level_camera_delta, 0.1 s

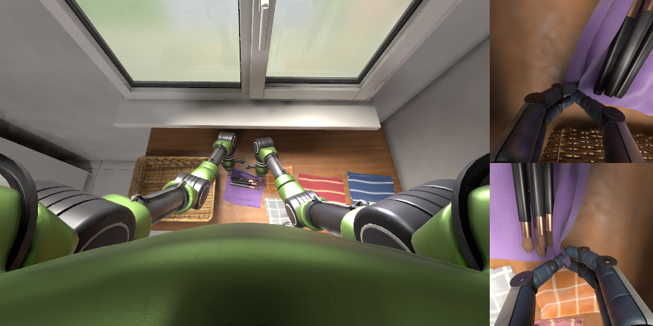R 84 971 311, 0 100 5, 0 -5 100, 0, tips 0 -13 143, 12 -1 145, -12 -2 144. L -82 988 343, 0 100 2, 0 2 -100, 0, tips 0 7 145, 12 -1 146, -12 -2 147. Base. Head 0 69. Camera 1016, 0 93 36, 100 0 0

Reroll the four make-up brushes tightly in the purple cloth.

R500500500500500500500t500516493i500487493m500489493 L498495496501500500501t500479488i500514493m500518490
